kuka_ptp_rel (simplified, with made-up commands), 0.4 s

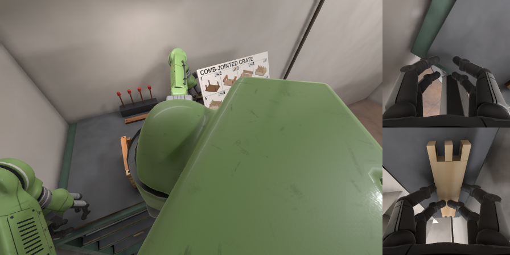R joints 75 60 15 33 114 123 115, 150 -854 42, -35 -22 -91, 53 -85 0, 46, tips 18 -26 146, 18 36 147, -18 9 143, -18 -8 143. L joints -45 7 89 19 114 155 -136, 419 -140 44, 0 0 -100, -42 -91 0, 24, tips 18 20 147, 18 -20 146, -18 -20 147, -18 20 146. Torso joints 606. Base. Head -80 46. Camera 46 -83 573, 12 -68 -72, -99 -17 0

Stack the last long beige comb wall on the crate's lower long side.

R: PTP_REL {A1 0.02, A2 0.51, A3 0.17, A4 -0.33, A5 -0.30, A6 0.47, A7 -0.43}
R: GRIP(30.5)
R: SET_index({index_x 0.0, index_y -0.7, index_z -1.0})
R: SET_middle({middle_x 0.0, middle_y -1.3, middle_z -0.8})
L: GRIP(24.1)
